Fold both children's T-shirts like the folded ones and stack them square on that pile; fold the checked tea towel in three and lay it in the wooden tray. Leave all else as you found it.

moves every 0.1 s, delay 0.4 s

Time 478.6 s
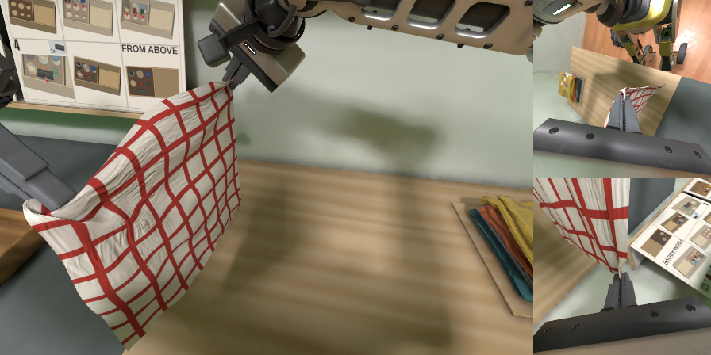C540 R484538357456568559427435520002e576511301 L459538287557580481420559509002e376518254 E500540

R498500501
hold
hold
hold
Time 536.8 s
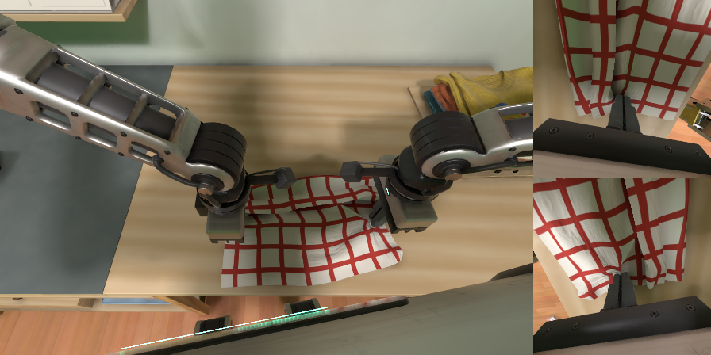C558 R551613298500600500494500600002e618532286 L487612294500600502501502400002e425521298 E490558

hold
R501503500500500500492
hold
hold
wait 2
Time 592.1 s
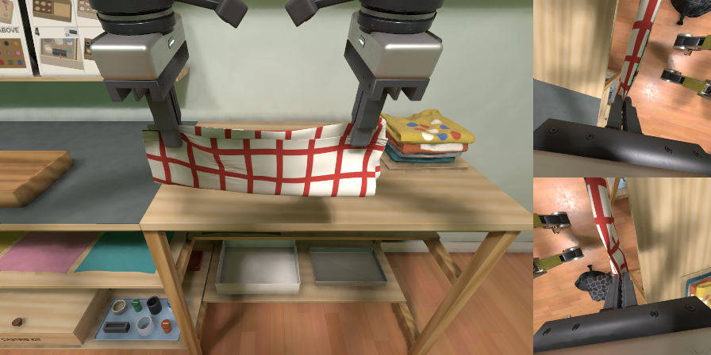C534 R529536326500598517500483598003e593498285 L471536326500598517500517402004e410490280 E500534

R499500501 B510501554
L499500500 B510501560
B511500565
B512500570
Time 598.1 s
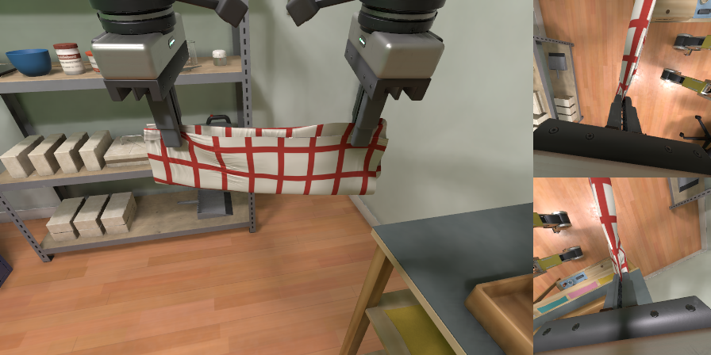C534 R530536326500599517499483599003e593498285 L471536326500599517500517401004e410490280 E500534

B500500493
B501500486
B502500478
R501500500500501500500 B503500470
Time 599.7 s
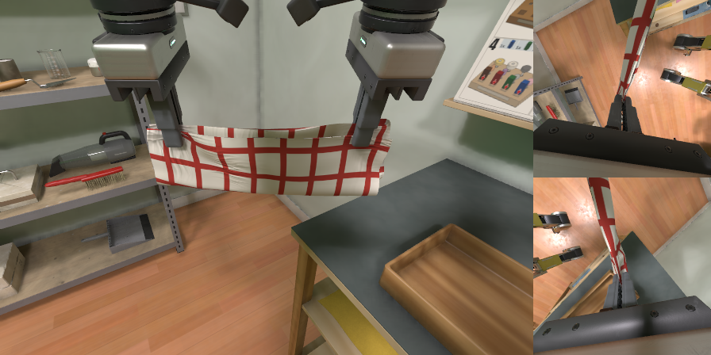C534 R530536326500598517500483598003e593498285 L472536326500599517500517401004e410491280 E500534

B508499416
B508499416
B507499417
B507499419
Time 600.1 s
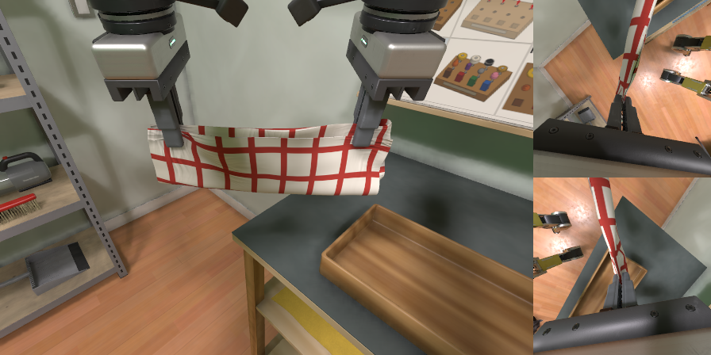C534 R530536326500598517500483598003e593498285 L472536326501599517500517401004e410491280 E500534

B507500422
B507500426
B506500430
B505499434
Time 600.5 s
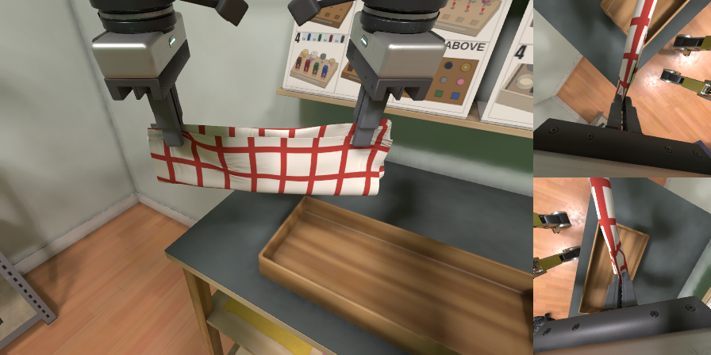C534 R530536326500598517500483598003e593498285 L472536326501599517500517401004e410491280 E500534

B505499439
B505500445
R499500500 B505500451
B504500457
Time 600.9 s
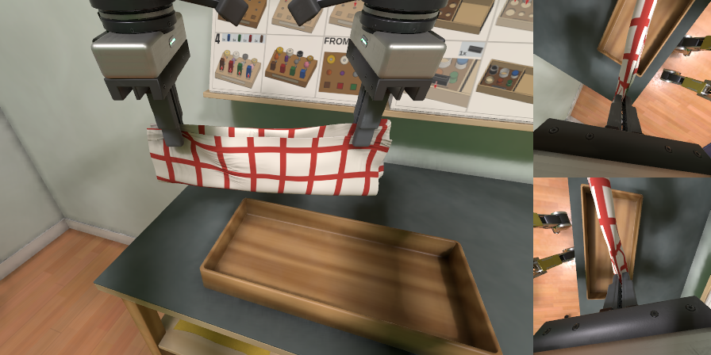C534 R530536326500598517500483598003e593498285 L472536326501599517500517401004e410491280 E500534

L499500500 B503500464
B502500472
R499500500 B502500480
B501500488
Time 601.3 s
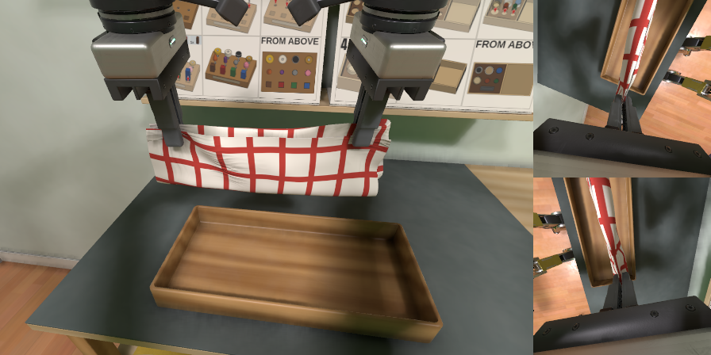C534 R530536326500598517500483598003e593498285 L472536326501599517500517401004e410491280 E500534

R499500501 L499500499
L499500499
hold
hold
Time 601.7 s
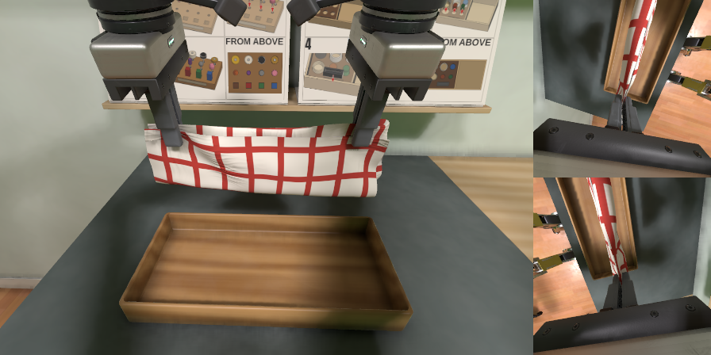C534 R530536326500598518500482598003e593498285 L471536326501599517500517401004e410491280 E500534

hold
hold
hold
hold
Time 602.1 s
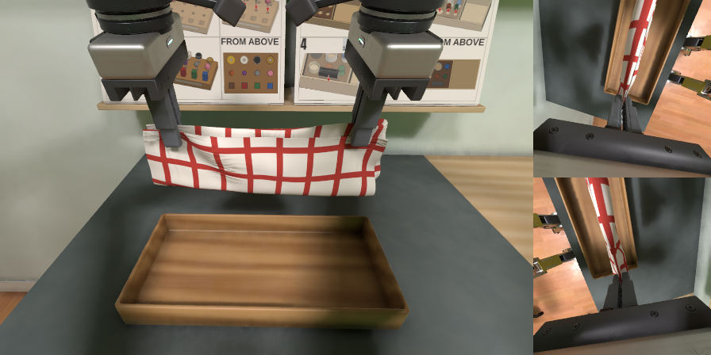C534 R530536326500598517500483598003e593498285 L471536326501598517500517402004e409491280 E500534

E500504
E500522
E500548
E500568
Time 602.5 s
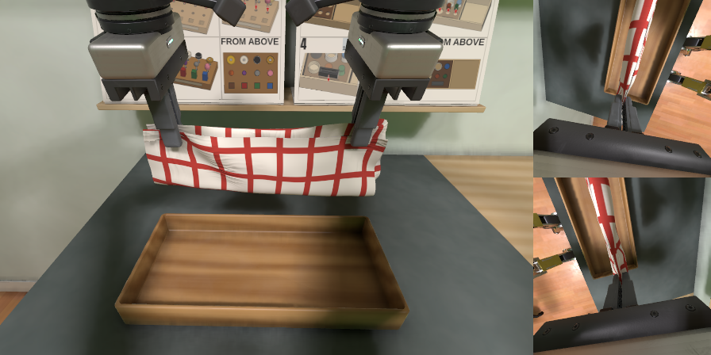C534 R530536326500598517500483598003e593498285 L471536326501599517500517401004e409491280 E500534

E500567
E500546
hold
hold
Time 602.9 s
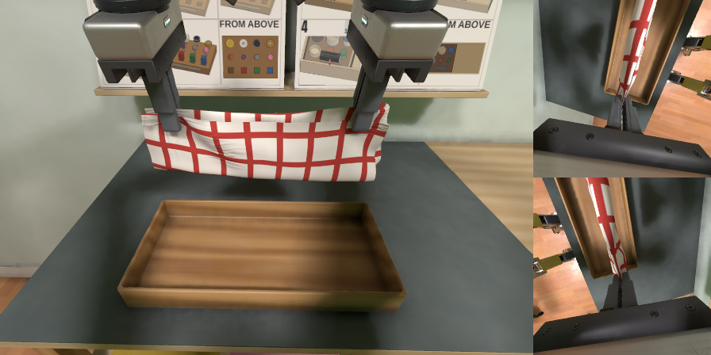C537 R530535326500598517500483598003e593497286 L471535326501599517500517401004e409490280 E500537

hold
hold
hold
hold
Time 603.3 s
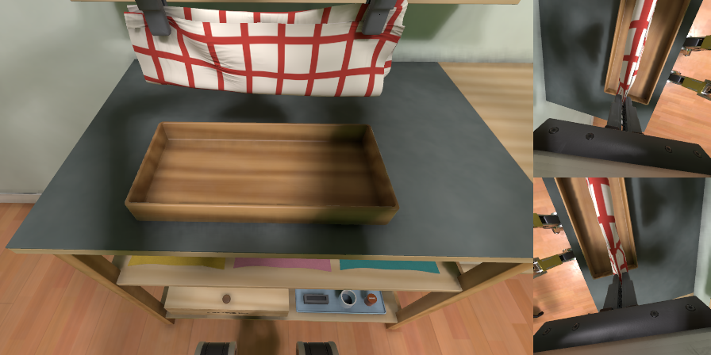C552 R530530329500598517500483598003e593492289 L471530329501599517500517401004e409485283 E500552

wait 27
R500507504 L499506504
R499514508 L499514509
R498522512500501500500 L499522514
R498526514 L499527516500501500500
R499529513500501500500 L499529515
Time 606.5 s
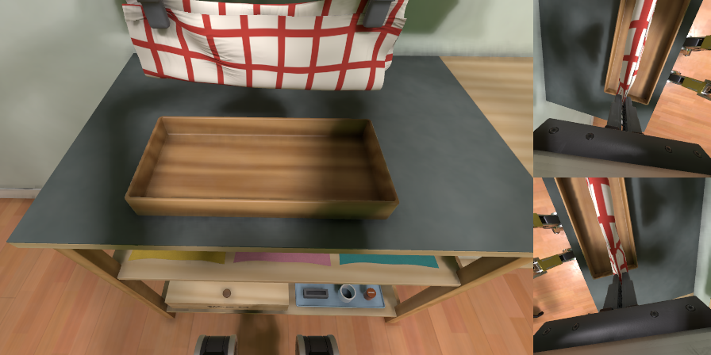C552 R530530330500598518500482598003e593492289 L471530330501598517500517402004e409484283 E500552

R499530511500501500500 L499530513
R499530508500501500500 L499530511501501500500
R499531506500501500500 L499530508
R499531505501501500500 L499531505501501500500e500509505
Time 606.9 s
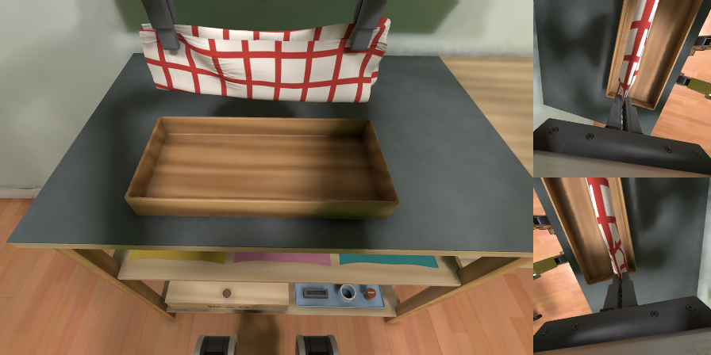C552 R529540335500598517501483598003e592496292 L471540335501599517499517401004e410488287 E500552

R500531504 L500531503501500500500
R501531502502500500500e503510502 L500531502502500500500
R501531502502500500500 L500531501502500500500
R500526501502500501500 L500526501502500500500
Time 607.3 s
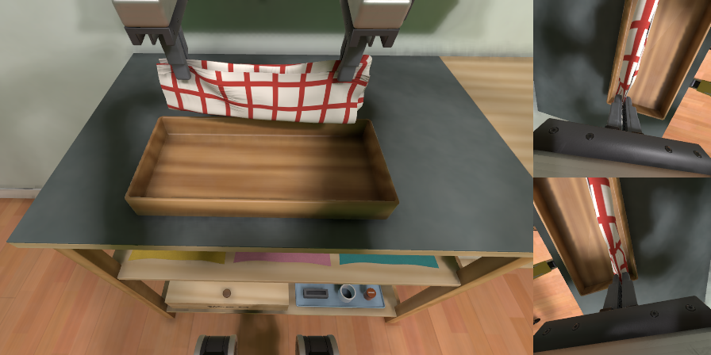C552 R528553338501598517502483598003e592502295 L470553340501598517498517402004e410494291 E500552

R500520500 L500520501
R500510500501500500500 L500511500
R500503500
R500500500
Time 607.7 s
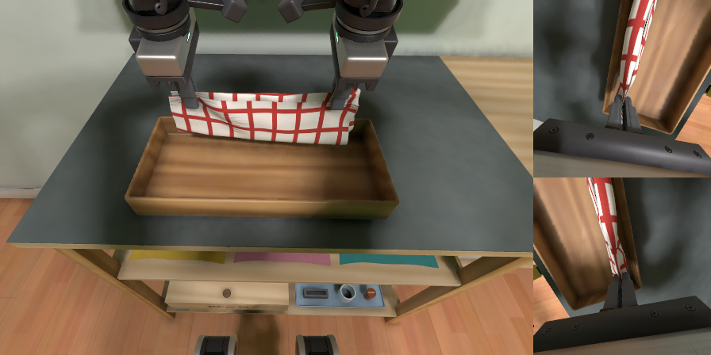C552 R529566339501598520502480598003e593507296 L470566340501598520498520402004e409498293 E500552

hold
hold
hold
hold
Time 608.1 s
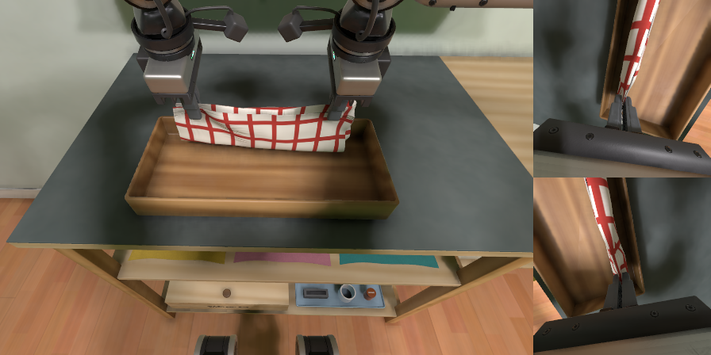C552 R529570339500598521502479598003e593509297 L470570341501598521498521402004e409501294 E500552

R500499499
hold
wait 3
R500502498 L500502498501500500500
R499505496501500500500 L500504496502500500500
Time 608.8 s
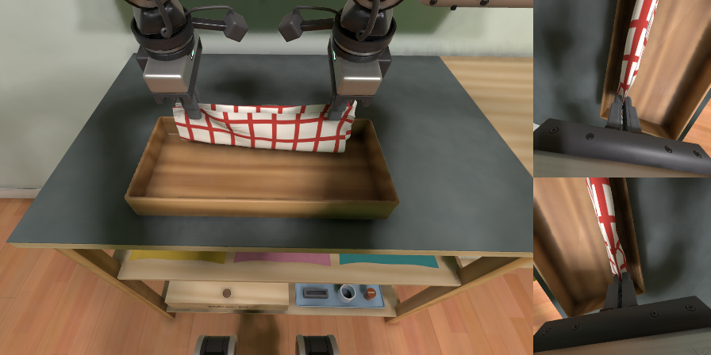C552 R529570339500598521502479598003e593509297 L470570341501598521498521402004e409500294 E500552

R499507494502500500500 L500506495503500500500
R500508492503500500500 L500507494503501500500
R500508491503500500500 L500508494503501500500
R500508491503500500500 L500508493503500500500
R500509492503500500500 L500508492503500500500
R500509491503500500500 L500508492503500500500
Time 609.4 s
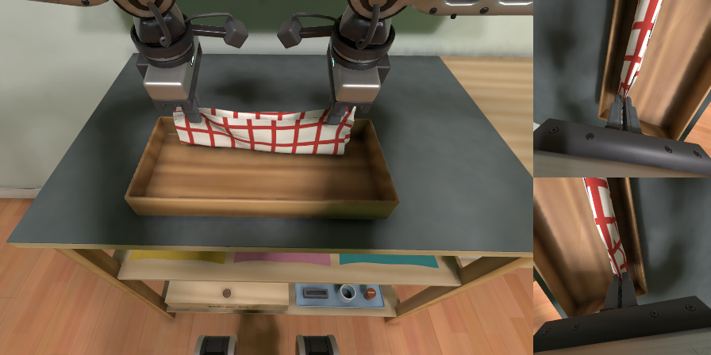C552 R528572338501597522502478597003e594510296 L470572339501597523498523403004e409501293 E500552

R499508491503500500500 L499509492503500500500
R499507491503500500500 L500509492503500500500
R500508491503500500500 L500508491503500500500
R500508491503500500500 L500508491503500500500
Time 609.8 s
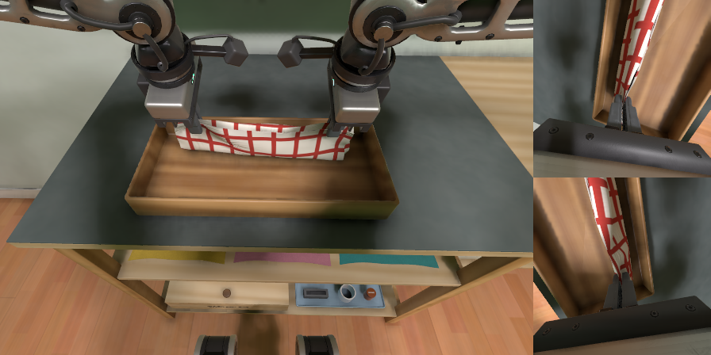C552 R528575334501596526502474596003e596511296 L470575337501596527498527404004e407501293 E500552

R500508491503500500500 L499508492503500500500e499499499
R500508492503500500500 L499508492503500500500
R500508492504500500500e500500500 L500507492504500500500
R500508492504500499500 L500508492504500500500
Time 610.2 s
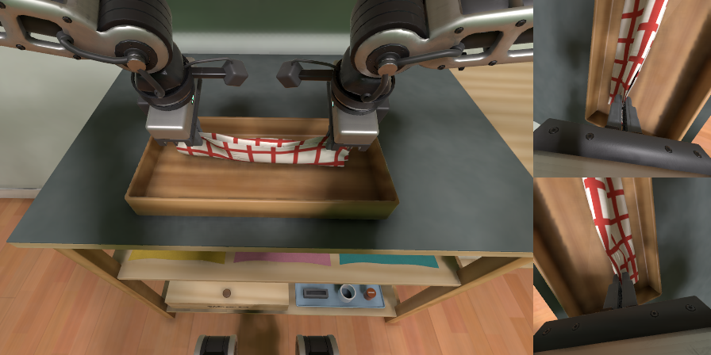C552 R528579330500595531502469595003e597512295 L470579333501595532498532405004e406502292 E500552

R500508492504500499500 L500508492504500500500
R500509491504500500500 L500508492504500500500
R500509491504500500500 L500508492504500500500
R500508492504500500500 L500508492504500500500
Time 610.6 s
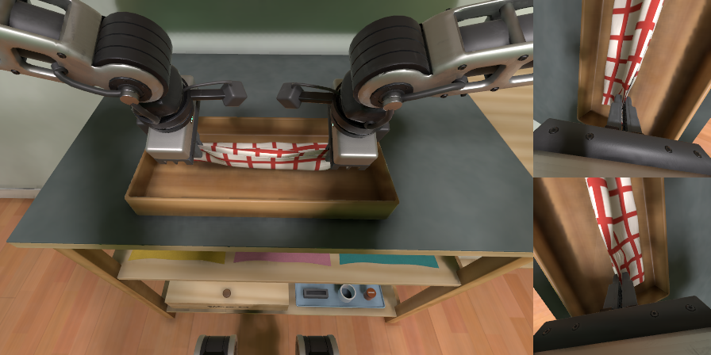C552 R528582326500593536502464593003e597513295 L470582329501593537498537407004e406502292 E500552

R500508492504500500500 L500508492505500500500
R500508491504500500500 L500508492504500500500
R499506493504500500500 L500507494503500500500
R499505495503500500500 L500505495502500500500
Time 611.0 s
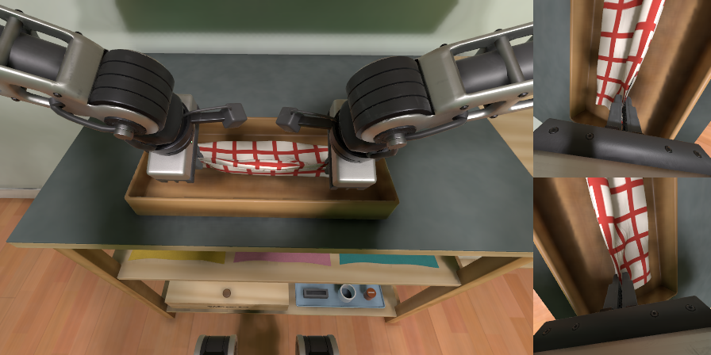C552 R528586323501591542502458591003e596514296 L470586326501591542498542409004e406504293 E500552

L500503497
L500502499500500500500
hold
hold
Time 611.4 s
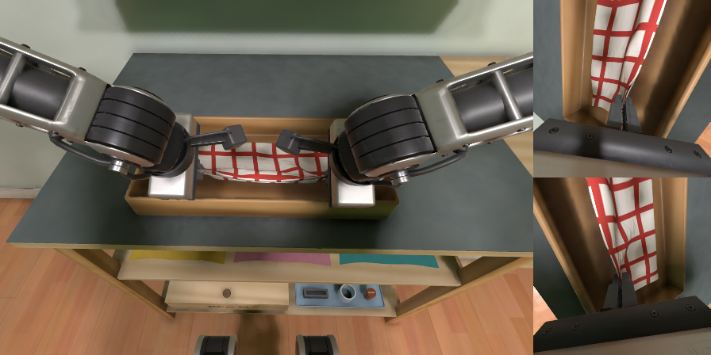C552 R528589319501589546502454589003e596517297 L470589323501588547498547412004e406507294 E500552

R500497499500501500512 L499499498499500500511
R501494498 L498497495
R500492495499500500500 L499494492498501500500e498492496
R501491492498500500500 L500492491497501500500
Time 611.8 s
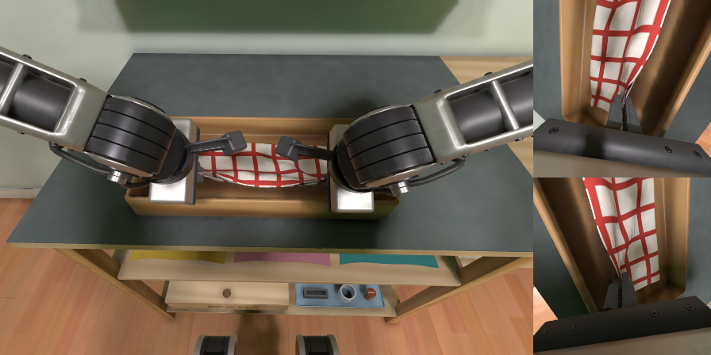C552 R528590319501588548502452588003e595517297 L470589322501587549498549413004e406507294 E500552

R500491493496500500500 L500491491495500500500
R500490495495500500500 L499490492494499500500
R500489496494500500500 L499488494494500500500
R500487497493500500500 L500487495494500500500
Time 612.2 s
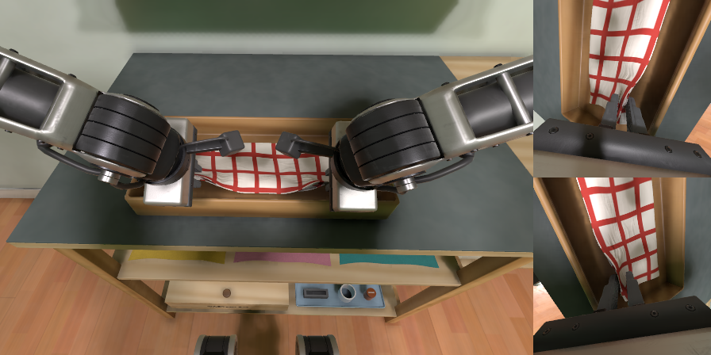C552 R528587317501588547502453588015e596516297 L470588319501588547497547412015e406506293 E500552

R500487498493500500500e502489496 L500487497494500500500
R500487498494500500500e502489496 L499487498494500501500
R501488499495500500500 L498487499494500500500
R501488499495500500500 L498488498495500500500
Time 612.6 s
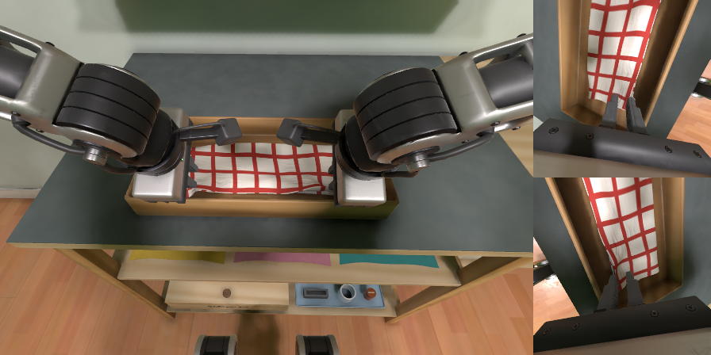C552 R528583315501592540502460592015e597513295 L470583316501592540498540408015e404502291 E500552

R501487500495500500500 L498488499495500500500
R503487500495500500500 L498487500495500500500
R504487501495500500500 L497487500495500500500e498493494
R504488501495500500500 L496487501495500501500
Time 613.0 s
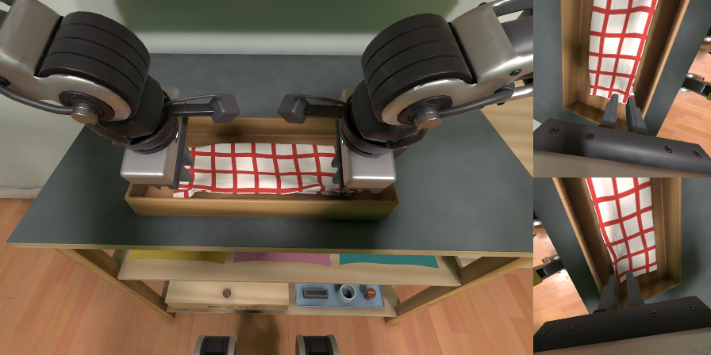C552 R528577314501595532502468595015e598509294 L469577315501595531498532405015e402499288 E500552

R504488501495500501500 L496488501495500501500
R504488501495500500500 L496488502495500500500
R505487502495500500500 L495488502495500500500
R505487502496500500500 L495488502495500500500
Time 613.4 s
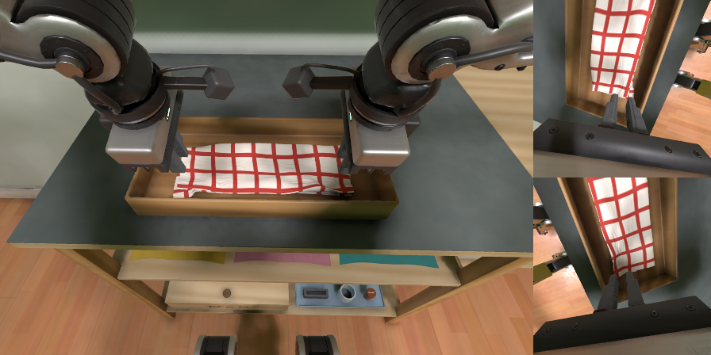C552 R530572314501597525502475597015e600507292 L468572315501597525498525403015e401497286 E500552

R507488502495500500500 L495488503495500500500
R506488503495500500500 L494488503495500500500
R505490503496500500500 L494490503496500500500
R504493502497500500500 L496492503
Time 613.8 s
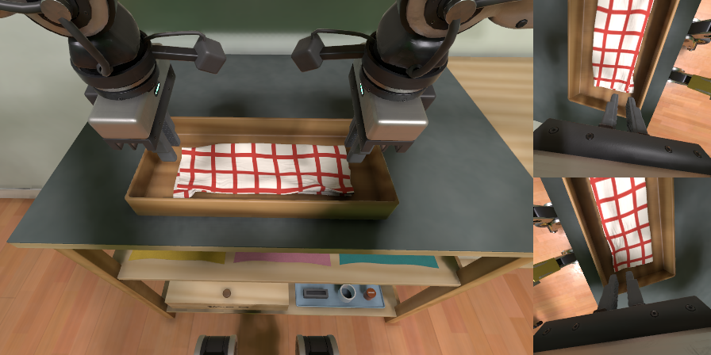C552 R532566315501598518502482598015e601506290 L466567316501599517498517402015e400496284 E500552

R503496501 L498496502499500500500
hold
hold
hold
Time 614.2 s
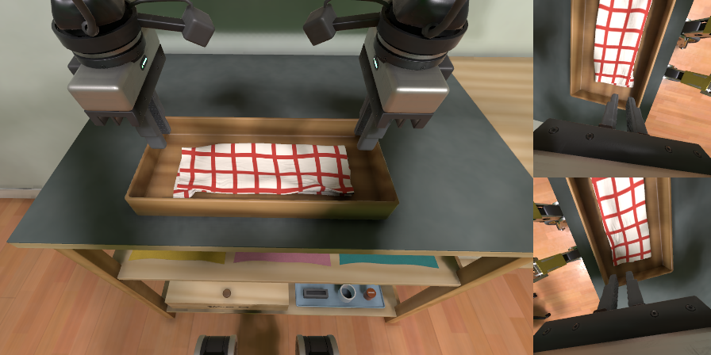C552 R534562316500599511502489599015e603505289 L464562317501599511497511401015e398496283 E500552

hold
hold
hold
L500501500
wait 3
R504495498499500500540 L497495497499500500540
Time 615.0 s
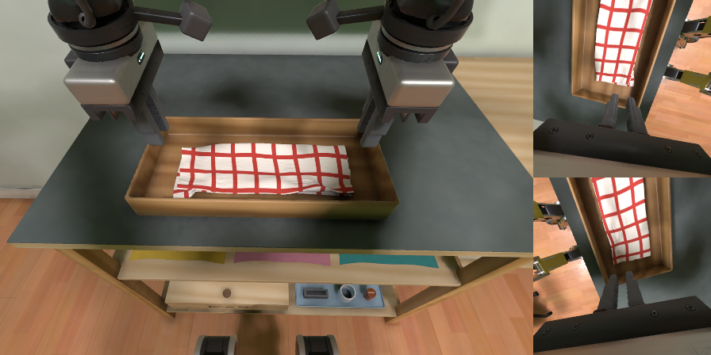C552 R534561316500599510502490599015e603505288 L463561317501599510497510401015e398496282 E500552

R510490495499500500540 L493489494498499501540
R515484491498500500540 L488483490498499501540
R519481489497499500540e514494483 L486480488497499500540
R519479488497499500540 L484478487496499500540
R520479488496499500540 L484478487496499500523e490495483
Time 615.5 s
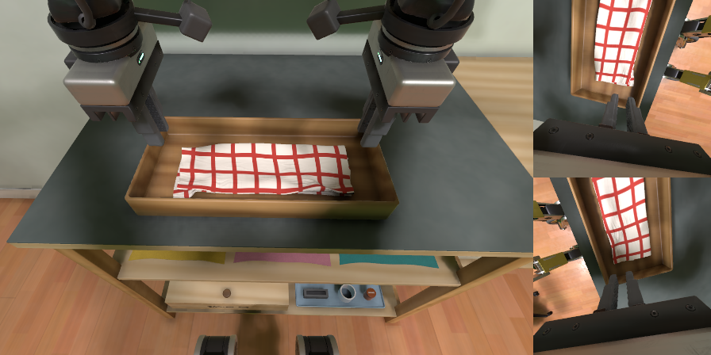C552 R535560315501600510502490600020e603505288 L463561317501600510497510400017e398496282 E500552

R520479488496499500515 L485478487497499500500
R519480489497499500500 L485479487497499501500
R516483490497500500500 L487483489497500501500
R512487493 L491487492498500500500
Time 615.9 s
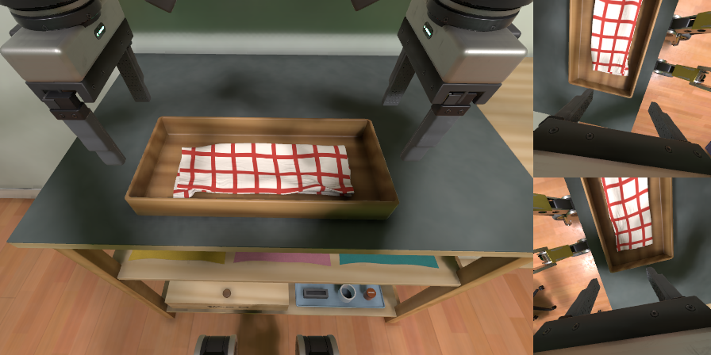C552 R542552311500600506502494600095e609503281 L457553312500600505499505400097e393495276 E500552

R507493497 L495493496
hold
hold
hold
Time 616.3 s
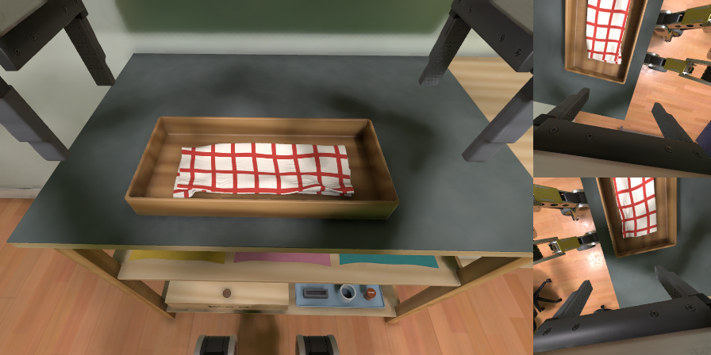C552 R550544307500600501500499600110e614503275 L451544307500600501500501400109e389494270 E500552

E498498
E481483
E452456
L500500500499500500500 E418426
E393404
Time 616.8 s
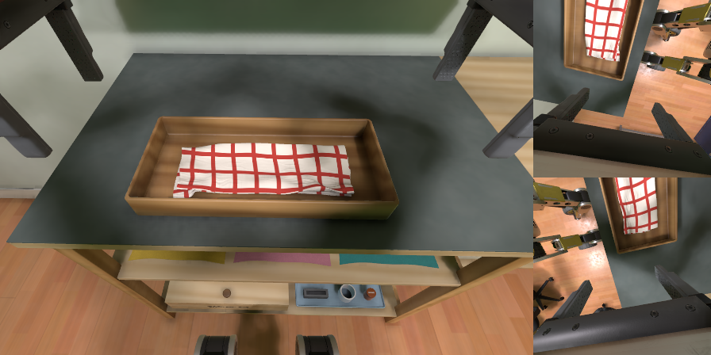C552 R552542306500600501501499600110e615503273 L450542306500600500500500400109e388494268 E500552

E385398
E398408
E428435
hold
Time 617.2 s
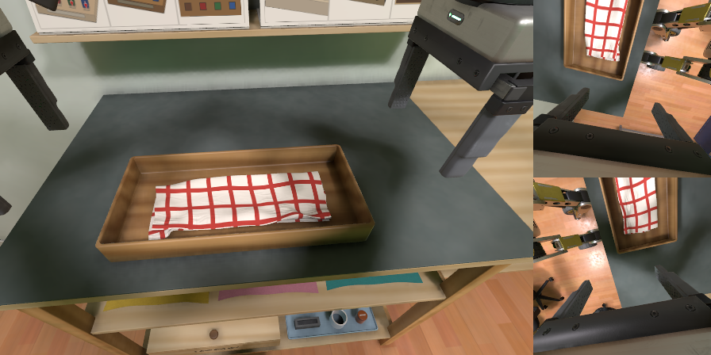C544 R540545311500600501485499599110e607506289 L439545295500600500516500401109e384496248 E491544

hold
hold
hold
hold
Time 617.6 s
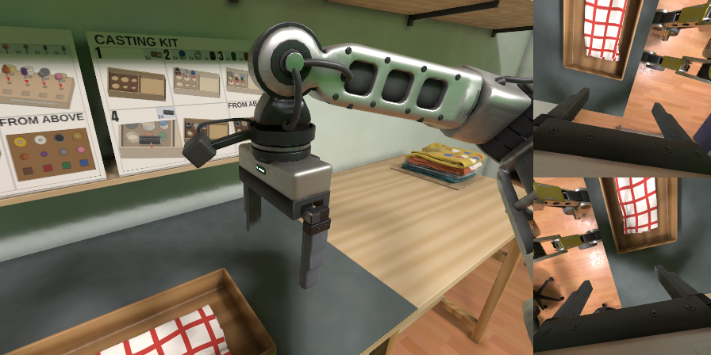C521 R501554317499600501444499583110e571514326 L417554258500600499557499418109e387505193 E465521

hold
hold
hold
hold
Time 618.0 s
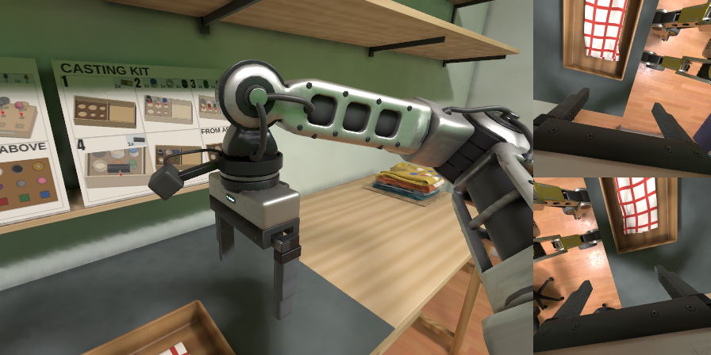C518 R496555316499600500439499579110e565516330 L415555253500600499561499421109e390506187 E462518

hold
hold
hold
hold
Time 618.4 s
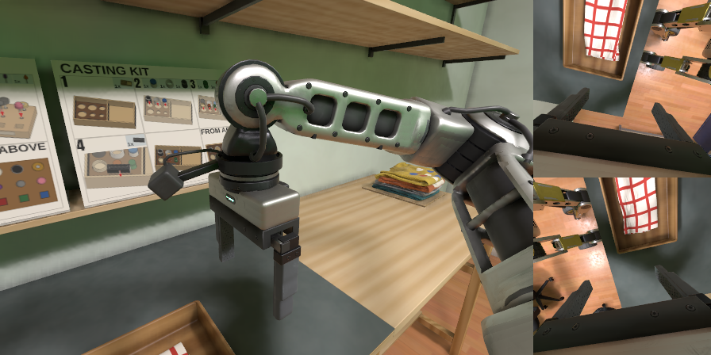C518 R496555316499600500439499579110e565516330 L415555253500600499562499421109e390506186 E462518

hold
hold
hold
hold
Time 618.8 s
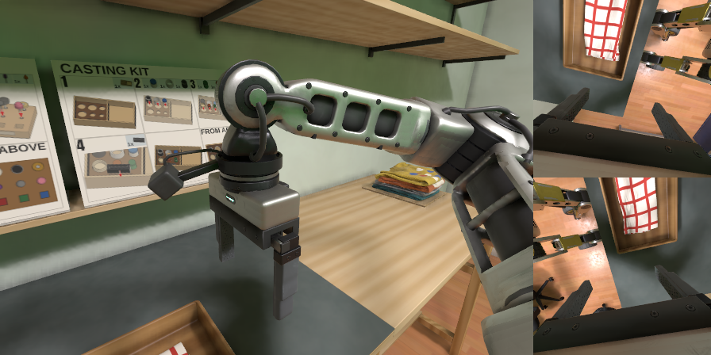C518 R496555316499600500439499579110e565516330 L415555253500600499562499421109e390506186 E462518

done
